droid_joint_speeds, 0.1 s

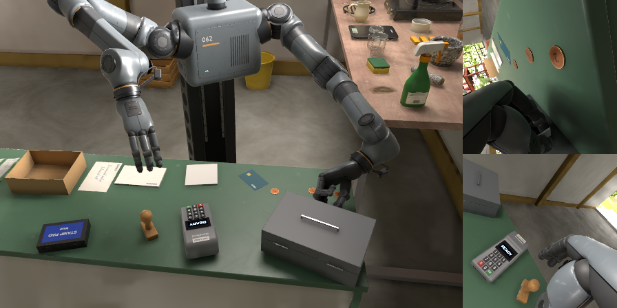R joints 22 127 -25 131 94 -38 42, 508 -368 198, 0 0 -100, 100 0 0, 96, tips 17 -13 122, 29 106 123, 6 107 125, -18 107 121. L joints 61 25 -33 46 104 -73 -157, 736 37 35, 63 -62 -48, 77 60 24, 3, tips 16 -34 124, 24 -54 125, 6 -54 125, -13 -40 67. Torso joints 563. Camera 1315 -459 766, -75 29 -60, 38 92 -3

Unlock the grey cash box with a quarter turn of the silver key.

[0.01, 0.01, -0.01, 0.00, 0.00, 0.01, 0.00, 0.00, 0.000, 0.000, 0.000, 0.000, 0.000, 0.000, 0.000, 0.000, 0.000, 0.000, 0.000, 0.000, -0.01, 0.01, 0.00, 0.02, 0.00, 0.00, 0.01, 1.00, 0.011, -0.109, -0.041, -0.010, 0.052, -0.021, 0.000, 0.054, -0.010, 0.000, 0.000, -0.021, 0.000]
